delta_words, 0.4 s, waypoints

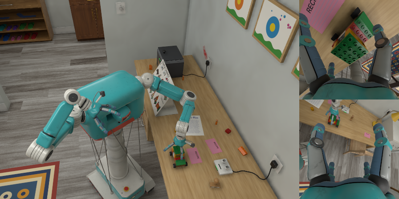R -189 879 838, 75 67 -3, -18 16 -97, 126, tips 0 -73 123, 72 0 123, 0 72 123, -72 0 123. L 202 1316 985, -1 100 -2, 18 -2 -98, 126, tips 0 71 123, 95 0 109, 0 -73 123, -96 0 109. Base. Camera 1412, 1 67 75, 100 -1 0

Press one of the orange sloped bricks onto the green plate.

R right 0r500500500 L right 56 up 116 away 90 tipnear 2 ccw 15 tipright 10 close 1t500502499i501500500m500500500r500500500 B500500500
